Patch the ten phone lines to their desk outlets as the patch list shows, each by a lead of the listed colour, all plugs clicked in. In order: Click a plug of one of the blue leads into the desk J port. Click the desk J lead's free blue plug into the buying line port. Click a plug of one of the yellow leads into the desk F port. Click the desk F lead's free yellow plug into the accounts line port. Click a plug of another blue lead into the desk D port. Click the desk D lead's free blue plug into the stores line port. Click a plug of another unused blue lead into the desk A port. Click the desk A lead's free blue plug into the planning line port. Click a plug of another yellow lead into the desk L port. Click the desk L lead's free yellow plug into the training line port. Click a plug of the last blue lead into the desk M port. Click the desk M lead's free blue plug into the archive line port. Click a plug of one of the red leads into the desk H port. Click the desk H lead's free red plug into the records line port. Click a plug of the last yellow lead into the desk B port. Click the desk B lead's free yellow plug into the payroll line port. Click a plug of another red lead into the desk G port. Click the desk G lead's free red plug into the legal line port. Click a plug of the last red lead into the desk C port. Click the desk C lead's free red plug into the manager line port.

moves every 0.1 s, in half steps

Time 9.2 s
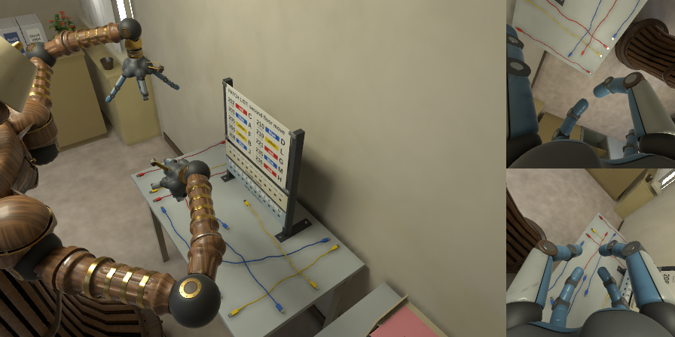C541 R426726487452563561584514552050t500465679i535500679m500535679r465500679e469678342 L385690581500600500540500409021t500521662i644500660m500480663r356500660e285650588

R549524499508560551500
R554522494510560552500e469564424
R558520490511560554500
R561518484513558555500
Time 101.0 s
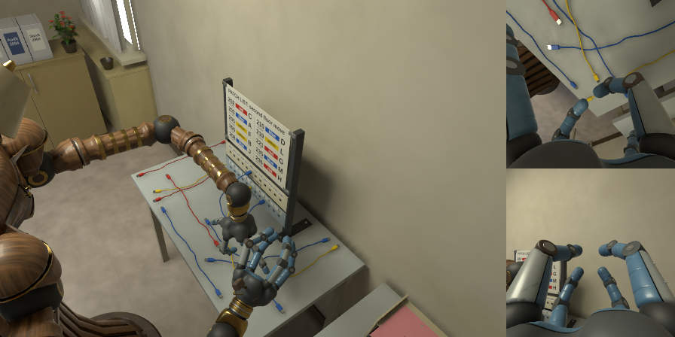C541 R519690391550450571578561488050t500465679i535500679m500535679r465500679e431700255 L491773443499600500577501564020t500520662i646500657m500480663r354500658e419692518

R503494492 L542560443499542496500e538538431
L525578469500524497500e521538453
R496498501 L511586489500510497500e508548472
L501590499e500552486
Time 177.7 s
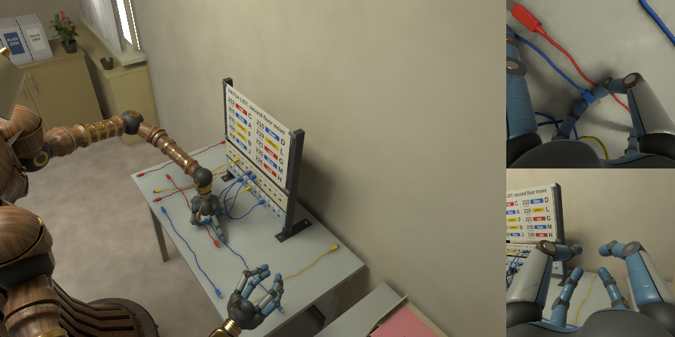C541 R517752403562474574566568468050t500465679i534500679m500535679r465500679e422713280 L449820517500600499418499443017t500518662i646500658m500481662r354500658e366718572

Lt500501500
R499500501 Lm500505500
Lt500499500m500502499
Lt500494498i497500502m500506495r505500504
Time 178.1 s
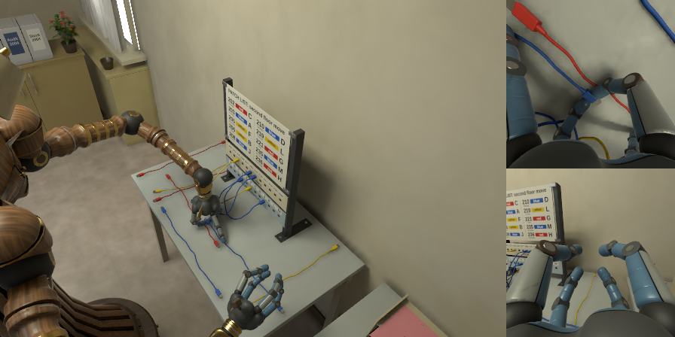C541 R517752403562474574566569468050t500465679i534500679m500535679r465500679e422713280 L450820517500600499418499443012t500518661i646500658m500486662r354500658e366718572

Lt500490496i493500506m500510492r507500506
Lt500491495i493500506m500512491r508500506
Lt500492495i492500506r508500506
Lt500492495i492500506r508500506
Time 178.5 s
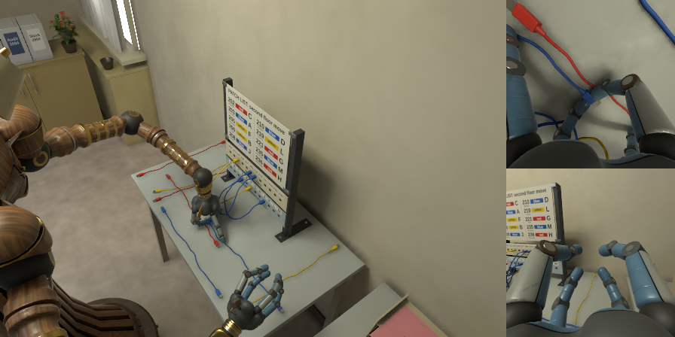C541 R517752403562474574566569468050t500465679i534500679m500535679r465500679e422713280 L450820517500600499418500443009t500515661i644500660m500486661r361500663e366718572

Lr508500506
L497494503i492500506
R497498503 L497482503
R490498510 L497468500i492500506r508500505
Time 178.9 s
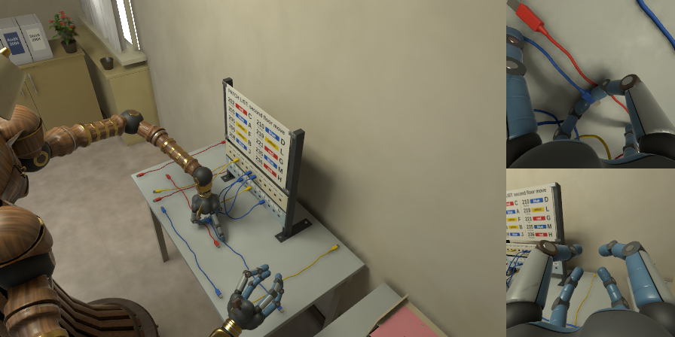C541 R517752403562474574566569468050t500465679i534500679m500535679r465500679e422713280 L450817518500600500418500443009t500515661i637500665m500486661r368500668e366717573

R480498520501498499500 L497450500i492500505r508500505e501470507
R463500537501494499500 L497426500i492500505r508500505e501456510
R448502555500490500500 L499404501i492500505r508500505e500448511
R431504575500488500500 L497394500i492500505r508500504e501444510
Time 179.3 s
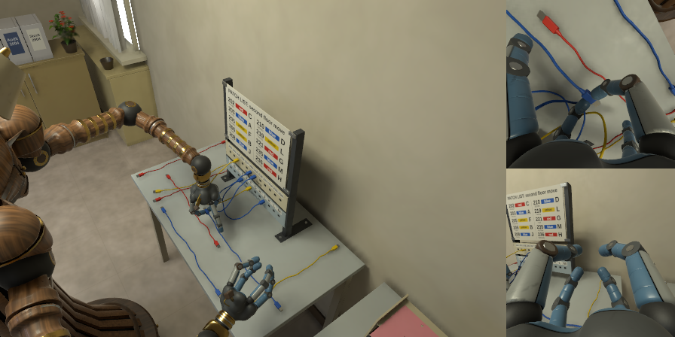C541 R510753411559474576567569472050t500465679i534500679m500535679r465500679e423716281 L449803517500600500418500443009t500515661i628500670m500486661r376500673e365708575

R419506589501488499500 L499388499i492500505e504440507
R414506598501486499500 L500382500500502500500i492500504r504500502e503440506
R412506599501484499500 L500376500501504501500i492500504r504500501e506432503
R411506598501484499500e530542544 L503376506506516503500e513426496
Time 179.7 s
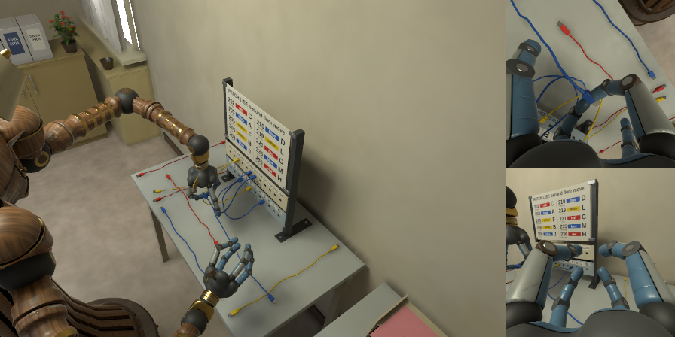C541 R490755435550472582570568480050t500465679i534500679m500535679r465500679e427726287 L450774517501600501416501445009t500515661i618500676m500486661r384500677e365694577

R409506599501484499500e531542551 L508386511511534503500e520426489
R409506599501482499500e528546557 L511416517518548504500e525434483
R409510599501482499500e528554559 L510452521523558506500e527450482
R412508599501484499500e528552565 L513470524523562506500e523460483
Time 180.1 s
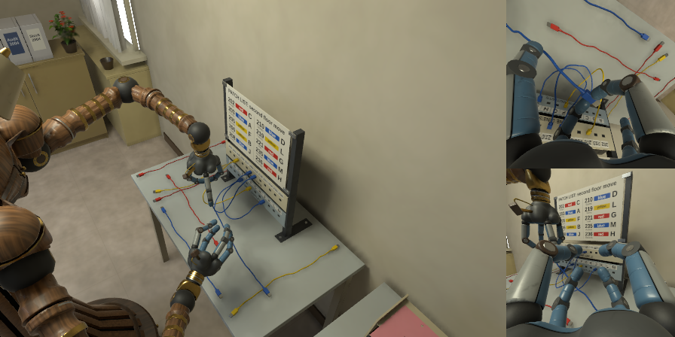C541 R470757458539470587573568490050t500465679i534500679m500535679r465500679e432737299 L453758522501599515402504481009t500515661i616500677m500486661r385500677e368679575

R412508599500484500500e525552571 L511480525523560506500e517468486
R412506596500484500500e523550574 L508486523521554504500e511472489
R417506592501486499500e521548575 L506488517517546503500e506478492
R428504578501488499500 L504490513513532501500
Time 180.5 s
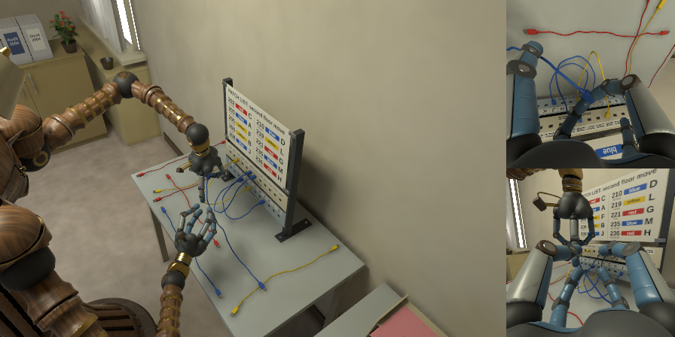C541 R452758479530469590574567499050t500465679i534500679m500535679r465500679e437749314 L455755527507596527402501521009t500515661i616500677m500486661r385500677e370673573

R442504561500490500500 L501494507508518500500
R462504541499492499500 L499498501504508499500
R476502524499494499500 L499498501
R490500510 L497498500500500500500
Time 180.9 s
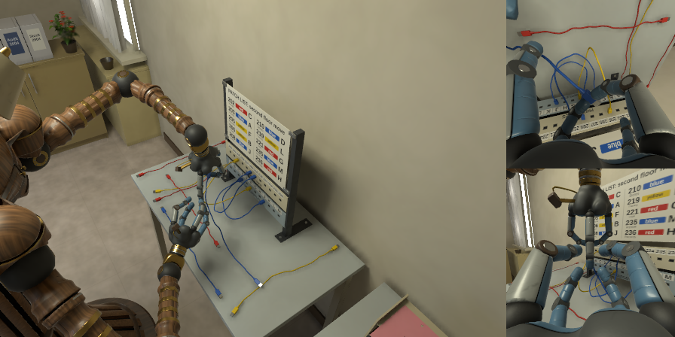C541 R445759488525469592574567502050t500465679i534500679m500535679r465500679e438755323 L456755528509595530404501527009t500515661i616500677m500486661r385500677e370671573

R496498501
hold
hold
hold
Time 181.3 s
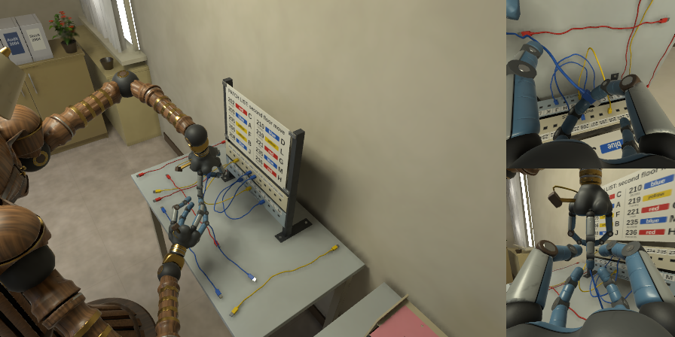C541 R445759488525469592574567502050t500465679i534500679m500535679r465500679e438755323 L455755528508595530404500527009t500515661i616500677m500486661r385500677e370671573

hold
hold
R499500499
hold
R499498499
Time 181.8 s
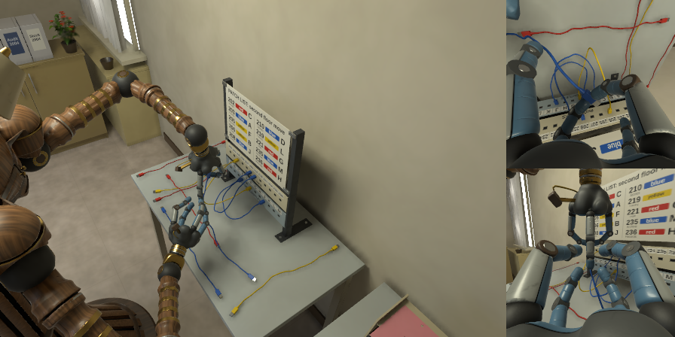C541 R445759488525469592574567502050t500465679i534500679m500535679r465500679e438755323 L455755528508595530404500526009t500515661i616500677m500486661r385500677e370671573

hold
hold
R501494513t500506500i495500500m500495500r505500500 L496502490
R504490530e511508531 L493504479
R510488549t500506500i495500500m500495500r505500500e514514548 L490508470
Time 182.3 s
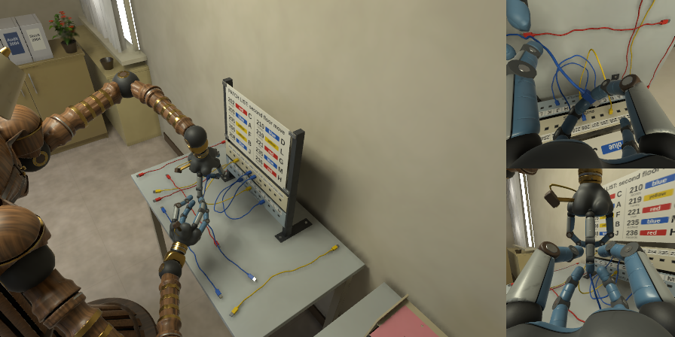C541 R446758491525469592574567502043t500469679i531500679m500531679r468500679e439756326 L455755525509595530404500526009t500515661i616500677m500486661r385500677e371672572

R516488564t500505500i495500500m500494500r505500500e513520561 L489510466
R514498565t500502499i497500499m500497499r502500499e510522564 L490510467
R511508557t500507497i490500496m500490496r509500496e507518558 L492506475
R510510544500502500500t500502499i498500499m500498499r502500499e506514548 L494502486
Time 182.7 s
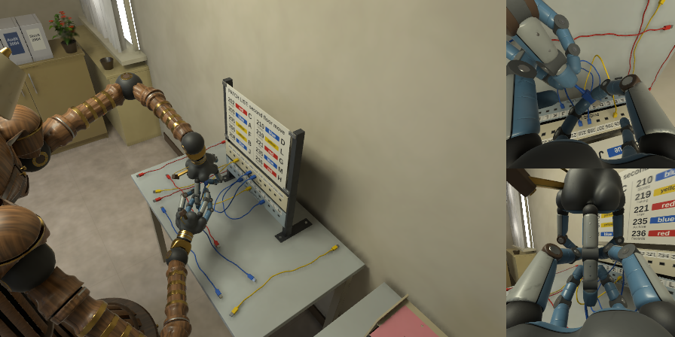C541 R449758505525469592574567503031t500475678i525500678m500525678r474500678e442760338 L453757519509595530404500526009t500515661i616500677m500486661r385500677e374673570

R507506535t500505498i493500497m500493497r507500497
R504502527t500507496i490500495m500490495r510500495
R503496517500500500500t500499501i502500502m500502502r497500502
R500496508t500499503i503500504m500503504r497500504
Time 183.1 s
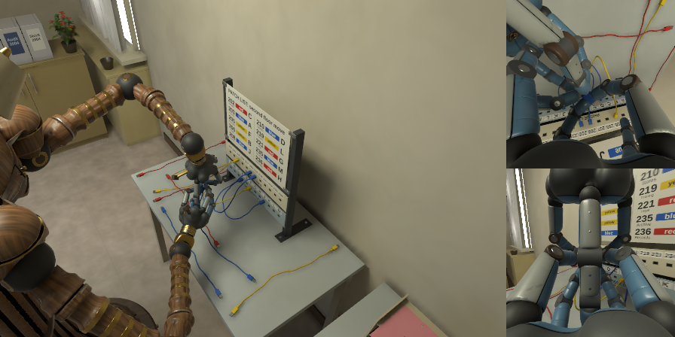C541 R451759511525469592574567502017t500481675i518500675m500518675r481500674e442762344 L453758519509595530404500526009t500515661i616500677m500486661r385500677e374673570

Ri503500504m500503504
Rt500503501i498500501m500498501r502500501
Rt500505500i495500500m500495500r504500500
Rt500505500i495500500m500495500r505500500
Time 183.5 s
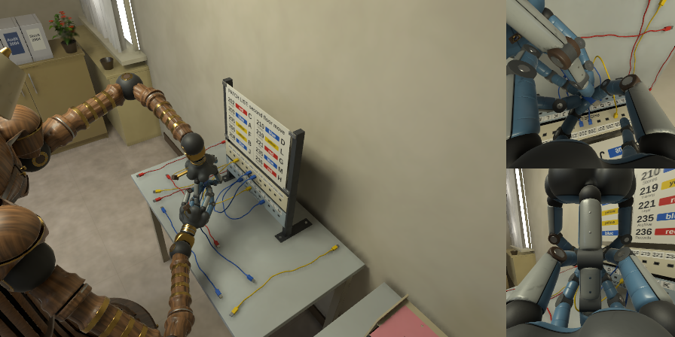C541 R451759512525469592574567502019t500481679i520500679m500520679r479500679e442762345 L453758519509595530404500526009t500515661i616500677m500486661r385500677e374673570

Rt500505500i495500500m500495500r504500500
Rt500499500i495500500m500495500r505500500
Ri499500500m500495500r505500500
R499498499m500499499r505500500
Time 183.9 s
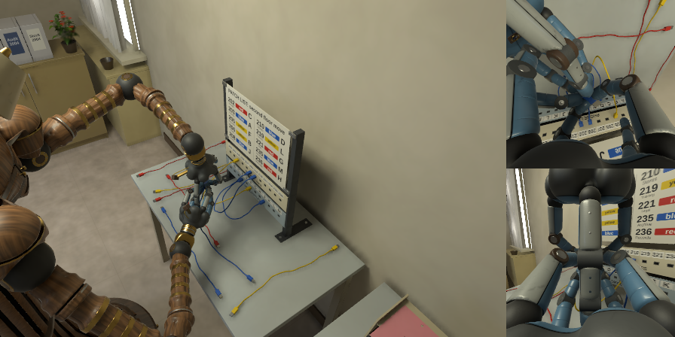C541 R451759511525469592574567502014t500482679i516500680m499515680r483500679e442762345 L453758519508595530404500526009t500515661i616500677m500486661r385500677e374673570

Rt500502499i497500498m501498498r501500499
Rt500507497i490500495m500491495r507500495
hold
Rt500504498
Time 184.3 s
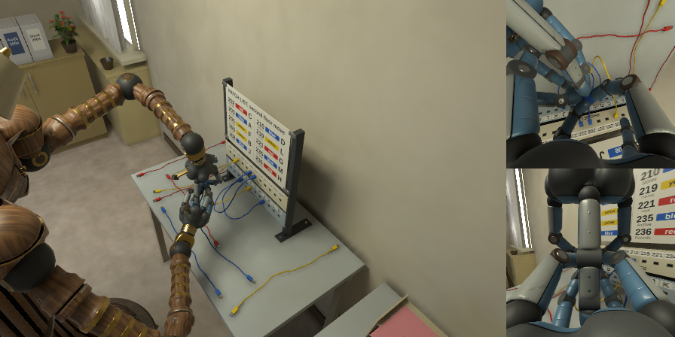C541 R451759511525469592574567502006t500486678i513500678m500511677r487500677e442762344 L453758519508595530404500526009t500515661i616500677m500486661r385500677e374673570

Rt500502499i493500497r505500498 L497500497497500500500
Rt500503499i493500497m501494497r506500497 L497500497486500503500
Rt500504498i492500496m501492496r508500496 L499498499473500507500
Rt500505497i491500495m500491495r509501495 L500498500462500510500
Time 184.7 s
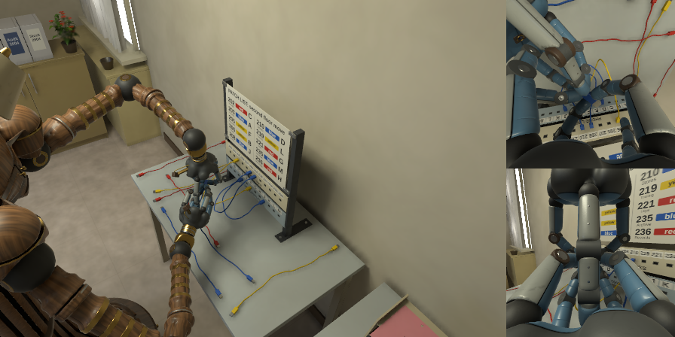C541 R451759511525469592574567502004t500487677i511500677m500510677r487499677e442762344 L453758518506598520404500526009t500515661i616500677m500486661r385500677e371676573

Rt500506497i489500494m500490494r510501494 L500498500456500510500t500494496m501510493e466546525
Rt500506496i488501493m500489493r512501493 L500498500460500508500t500498499m500503498
Rt500507496i487501493m500488493r513501493 L499498499470500507500t500501500m500499500
Rt500508496i486500492m500486492r514501492 L497498497482500504500
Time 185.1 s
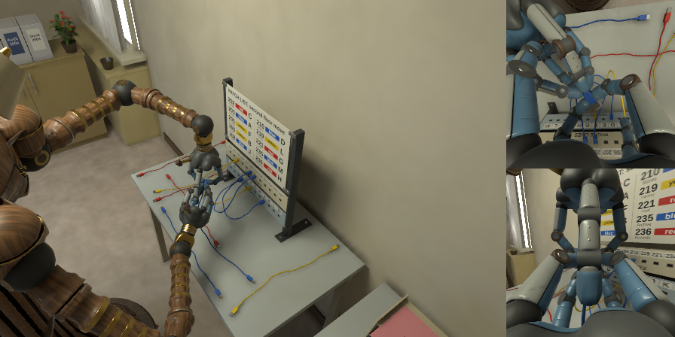C541 R451759511525469592574567502003t500487677i511500677m499510677r487499677e442762344 L453758518498600491404500526011t500516662i616500677m499485662r385500677e365685577

Rt500508495i485500491m501485491r515501491 L499496499493500501500t500501499m501498500
Rt500509495i484500490m501484490r516501490 L499486499t500502499m501498500
Rt500510494i482500489m501483489r518501489 L500470500t500503499i504500498m500497500r496500498
Rt500511493i481500488m500482488 L499446504
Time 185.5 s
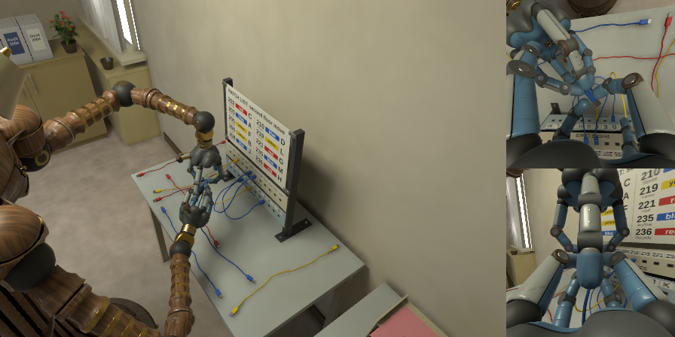C541 R451759512525469592574567502002t500488677i510500677m500510677r487499677e442762345 L453756518497599488404500526016t500518661i616500677m500483662r385500677e364685578

Ri480500487m501481487r520501488 L497426506501504499500t500501501i514500493r487500494e500460497
L487420507506522494500i519500489m500499501r485500492e490456501
R497498500 L473424507510540490500i518500488m501499501r481500488e480460506
R497500511499506501500 L463438506517552483500i514500489r483500488e466462511
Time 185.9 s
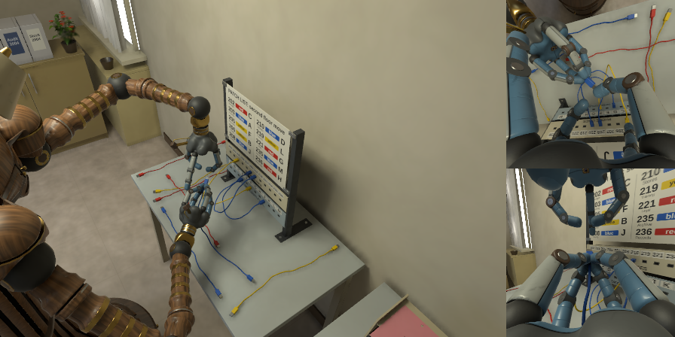C541 R451759512525469592574567502002t500488677i510500678m499509677r488499678e442762345 L450738520500600492409504542019t500520662i635500666m500481662r368500668e361676579

R499502527496512504500 L458452506523558480500i510500492r488500491e458464514
R497506551492520506500e472546559 L459460504525560483500m500499500r493500495
R496510572490528507500e469548591 L462462504525556486500i504500497
R496514578489532508500e469542605 L467470504520548492500
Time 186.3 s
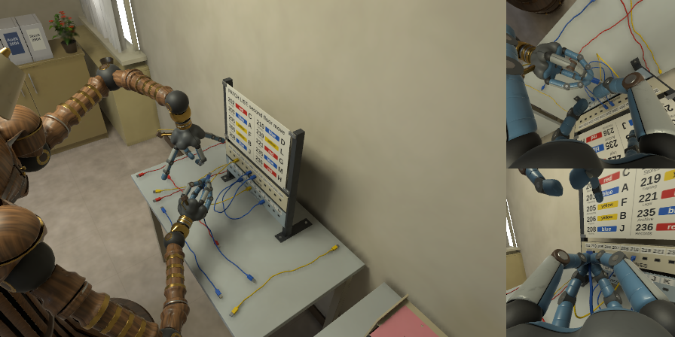C541 R452760522539474588571570489002t500488677i510500678m499509677r488499678e437771357 L442729522515599507437504578020t500520662i645500658m500480663r354500658e351668582

R497512574489530508500e462540603 L473474504513538499500t500501501
R496510569489528508500e442550600 L477478503508534503500
R496510566489528508500e425552600 L479478501507532504500r500500499
R494516559490526507500e434536598 L480476500504530507500
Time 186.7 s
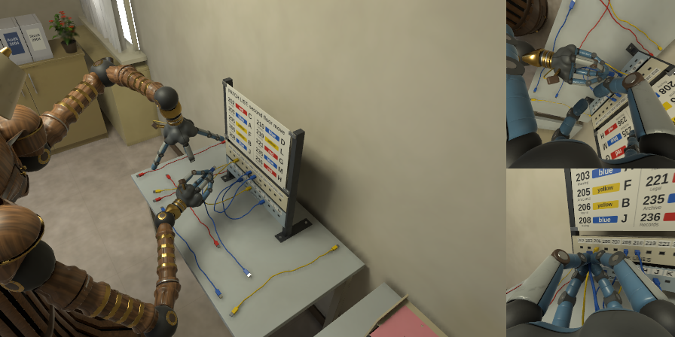C541 R453763539558485580562572469002t500488677i510500678m499509677r488499678e426781379 L437724523517598510462497592021t500520663i646500657m500480663r355500658e346665583

R496520555490524507500 L480478500501530510500r499500499
R499520555492522506500 L482480501500530511500
R496524558492522506500 L483478503499530513500
R494538562493520507500e486474602 L480476503494534517500
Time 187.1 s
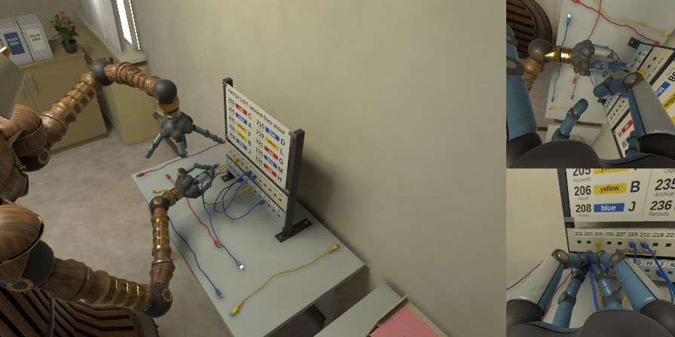C541 R453769552572493570552572454002t500488677i510500678m499509677r488499678e419781400 L433719524511599507485495599021t500520663i646500657m500480663r354500657e345665583

R493550566494518506500e484468603 L479474501493534518500
R494560565493516504500e475466602 L482480501493526516500e504500499
R493564561494514503500e467466595 L489488500494516511500e500486497
R497556551496512504500e469468582 L494494497497508506500e500486497
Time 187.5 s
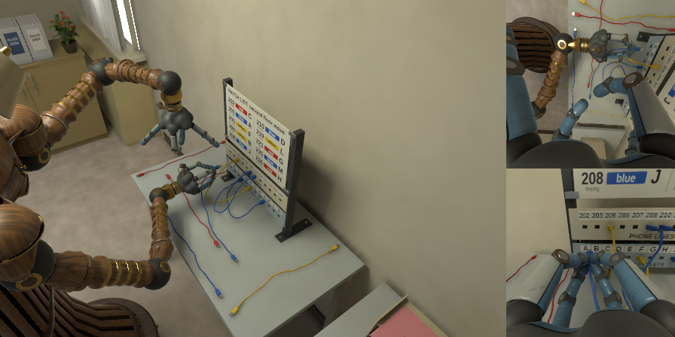C541 R453782566580498560544571445002t500488677i510500678m499509677r488499678e415774421 L429715525501600500506500600021t500520663i646500657m500480663r354500657e345664583

R504546541497508503500e475472568 L499496496499502501500
R516534533497504503500e483474551
R523526523e489478537
R523516517e494482525
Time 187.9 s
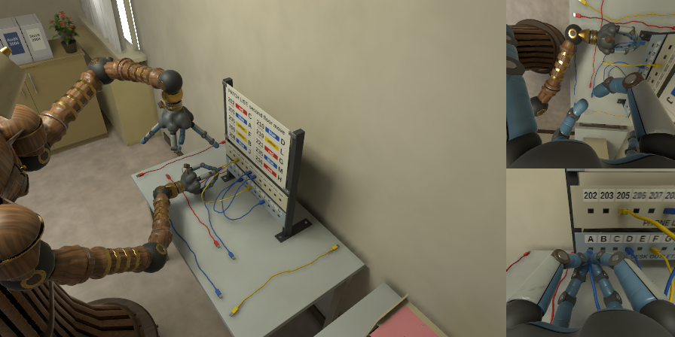C541 R456791574582500557540571442002t500488677i510500678m499509677r488499678e410769432 L429715525500600500507500600021t500520663i646500657m500480663r354500657e345663583

R516512510e497486520 L499500496
R508504503
hold
R500498497
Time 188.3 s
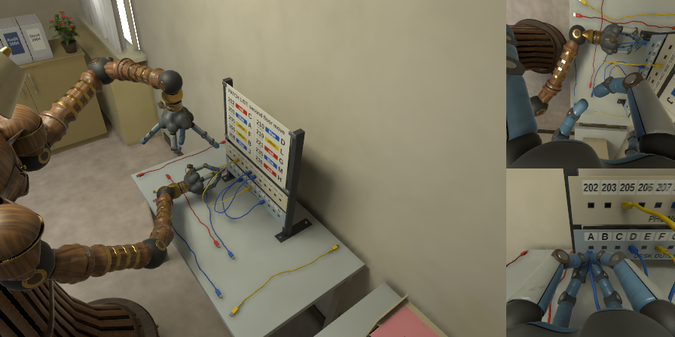C541 R459793576582500557540571442002t500488677i510500678m499509677r488499678e410767434 L429715525500600500507500600021t500520663i646500657m500480663r354500657e345663583

hold
hold
hold
L499498496
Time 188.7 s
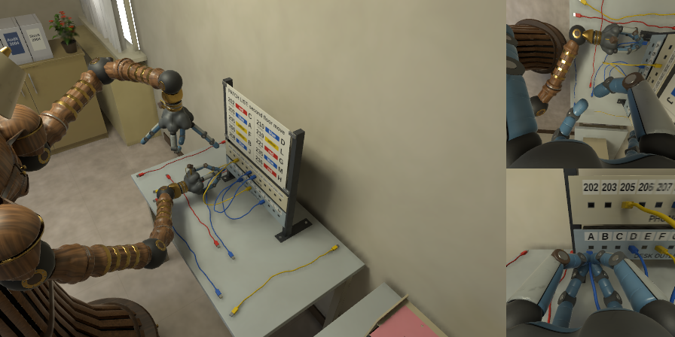C541 R459794576582500557540571442002t500488677i510500678m499509677r488499678e410767434 L429715525500600500507500600021t500520663i646500657m500480663r354500657e345663583

L500496494
hold
hold
hold
R503498497499500499500
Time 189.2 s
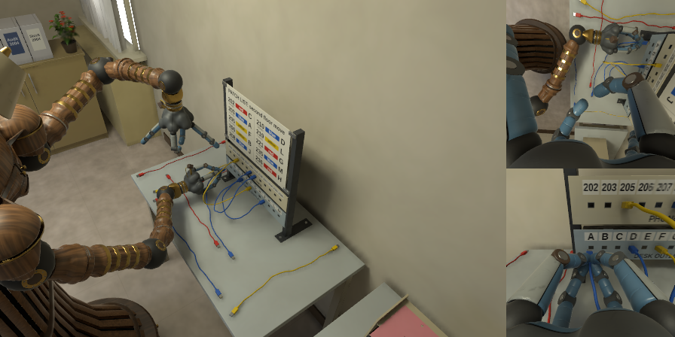C541 R459793576582500557540571442002t500488677i510500678m499509677r488499678e410767434 L429715525500600500507500600021t500520663i646500657m500480663r354500657e345663583

R507498501494502497500
R513498504492504497500
R514498506490504496500
R513498504492504497500
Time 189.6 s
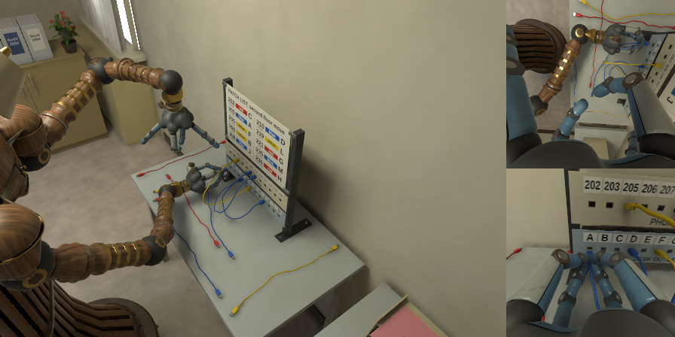C541 R461794577583501555541566437002t500488677i510500678m499509677r488499678e410765437 L429715525500600500507500600021t500520663i646500657m500480663r354500657e345663583

R508496503496502499500
R508496503
R508498503
R508498503
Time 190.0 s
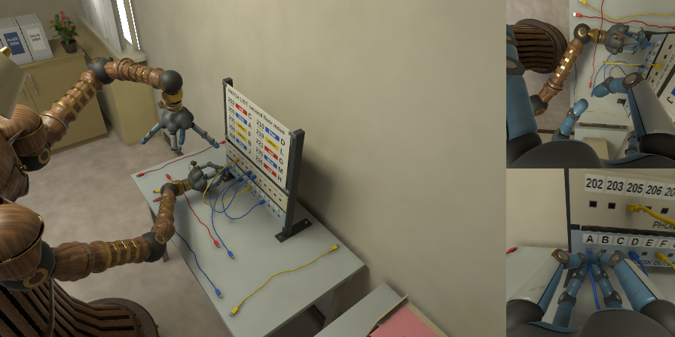C541 R464794578584502554541565435002t500488677i510500678m499509677r488499678e409764439 L429715525500600500507500600021t500520663i646500657m500480663r354500657e345663583

R510498504
R511496506
R516496507
R516496507
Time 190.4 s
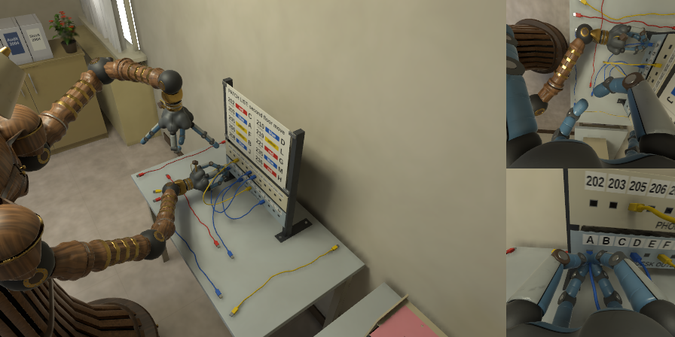C541 R465794579584502554541564435002t500488677i510500677m499509677r488499678e409762441 L429715525500600500507500600021t500520663i646500657m500480663r354500657e345663583

R517496508500500500500 L500500497
R517496508
R510496504
R504496499
